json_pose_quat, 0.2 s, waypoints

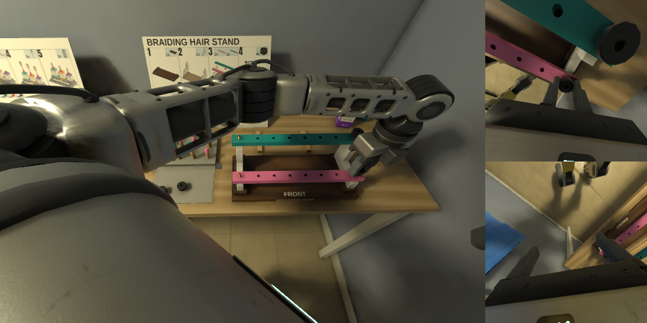R 295 -187 292, 0 0 -100, 0 100 0, 110. L 500 -33 100, 0 0 -100, 80 -60 0, 26. Base. Head 37 53. Camera 99 45 492, 49 37 -79, 60 -80 0
{"right": {"position": [0.295, -0.187, 0.292], "rotation": [0.000, 0.000, 1.000, 0.000], "gripper": 0.110}, "left": {"position": [0.500, -0.033, 0.100], "rotation": [0.001, -0.894, -0.447, 0.000], "gripper": 0.026}, "base": [0.000, 0.000, 0.000], "head": [0.645, 0.918]}

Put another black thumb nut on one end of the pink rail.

{"left": {"position": [0.500, -0.033, 0.098], "rotation": [0.000, -0.894, -0.447, 0.000], "gripper": 0.042}}
